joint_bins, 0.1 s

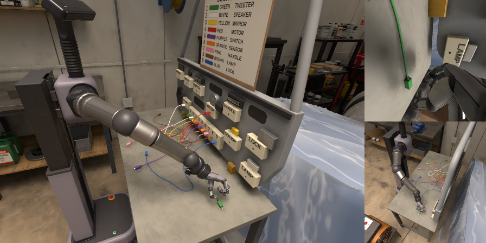R joints 101 62 32 69 -150 -30 55, 534 -564 42, -3 -68 -73, 100 -4 0, 16, tips 14 20 90, 14 59 92, 6 37 62, -8 34 55. Torso joints 807. Base. Camera 177 -978 673, 34 81 -48, 93 -37 3

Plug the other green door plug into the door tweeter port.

128 128 128 128 128 128 128 51 128 128 128 128 128 128 128 128 128 128 128 128 128 128 128 128
